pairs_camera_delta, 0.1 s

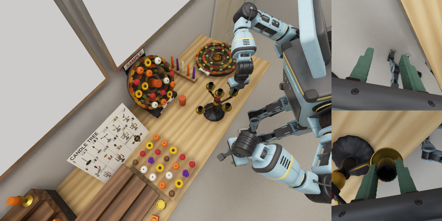R 433 -125 1077, 11 46 88, 96 -28 3, 30. L 313 217 805, 10 46 88, -13 -87 47, 44. Base. Camera 1113, -11 -46 -88

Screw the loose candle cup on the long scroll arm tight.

R: position x=+0 y=-1 z=-2 rotation rx=+0.0 ry=+0.0 rz=-0.1 grip=+13 | L: position x=+0 y=+0 z=+0 | base forward=+0 left=+0 turn_left=+0.0
